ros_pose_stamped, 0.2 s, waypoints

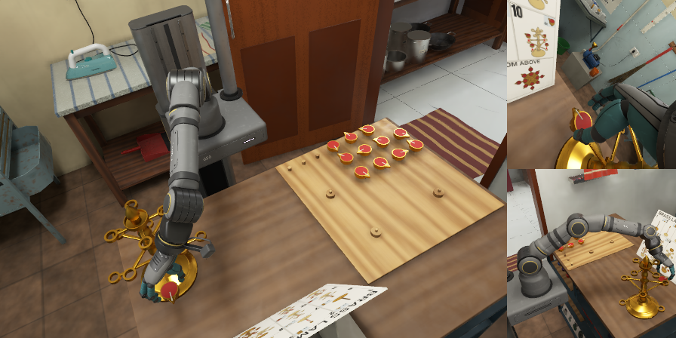R 595 -280 142, 0 0 -100, 22 -98 0, 49, tips 12 9 104, 17 70 105, 4 70 105. Base. Camera 1013 -186 830, -66 24 -71, 44 89 -12
pose: {position: {x: 0.5953, y: -0.2798, z: 0.1422}, orientation: {x: -0.994, y: -0.110, z: 0.002, w: 0.002}}
gripper: {position: 0.0488}
thumb: {thumb_x: 0.0121, thumb_y: 0.0086, thumb_z: 0.1045}
index: {index_x: 0.0174, index_y: 0.0696, index_z: 0.1054}
middle: {middle_x: 0.0039, middle_y: 0.0703, middle_z: 0.1053}
base: {forward: 0.0000, left: 0.0000, turn_left: 0.000}

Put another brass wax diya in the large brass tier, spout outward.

pose: {position: {x: 0.5958, y: -0.2256, z: 0.1528}, orientation: {x: -0.987, y: -0.162, z: 0.002, w: 0.002}}
gripper: {position: 0.0489}
thumb: {thumb_x: 0.0129, thumb_y: 0.0087, thumb_z: 0.1045}
index: {index_x: 0.0174, index_y: 0.0698, index_z: 0.1054}
middle: {middle_x: 0.0031, middle_y: 0.0706, middle_z: 0.1053}
base: {forward: 0.0000, left: -0.0002, turn_left: 0.000}
